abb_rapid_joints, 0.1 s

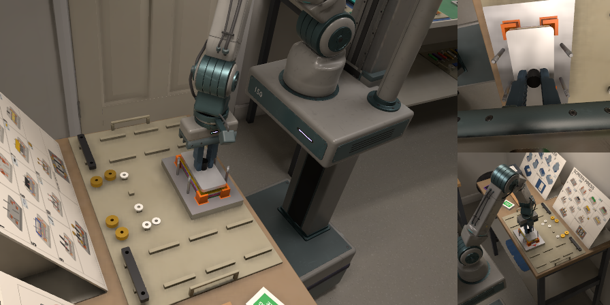R joints 6 31 26 124 -27 30 -43, 454 113 76, 0 0 -100, 99 -11 0, 17. Torso joints 549. Base. Camera 879 689 746, -49 -57 -66, -83 54 14
MoveAbsJ [6.0,31.4,26.0,124.2,-27.1,29.6,-43.4], vmax, fine, tool0;
g_MoveTo 17.4;
Set_torso [549.2];
Set_base [0.0,0.0,0.0];

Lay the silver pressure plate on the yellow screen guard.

MoveAbsJ [5.7,31.9,25.6,124.1,-27.4,29.2,-43.1], vmax, fine, tool0;
g_MoveTo 12.4;
